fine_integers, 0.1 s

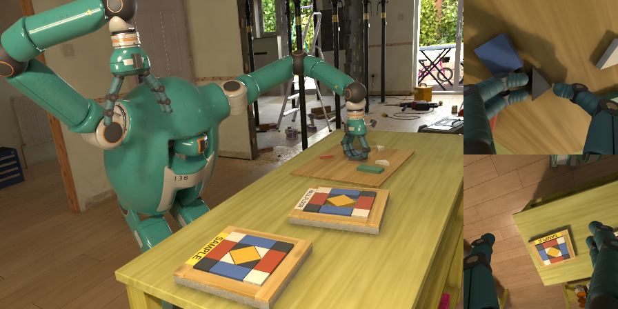R 357 -257 326, 0 0 -100, 0 100 0, 126, tips 0 -75 146, 12 74 147, -12 74 147. L 425 504 14, 0 0 -100, 92 -39 0, 31, tips 0 24 130, 12 -23 131, -12 -24 131. Base. Camera 1192 -651 468, -76 59 -28, 64 76 -10
35659,-25666,32583,6,-31409,2,12610,0,-7488,14559,1152,7362,14674,-1151,7362,14674,42547,50383,1430,26147,17356,58,3066,0,2432,12971,1152,-2321,13109,-1152,-2365,13104,0,0,0

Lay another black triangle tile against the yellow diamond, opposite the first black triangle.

35667,-25665,32581,6,-31409,1,12610,0,-7487,14560,1151,7360,14675,-1151,7360,14675,42568,50394,1468,26141,17354,69,2837,0,2139,12973,1151,-2076,13105,-1152,-2120,13099,-27,17,1
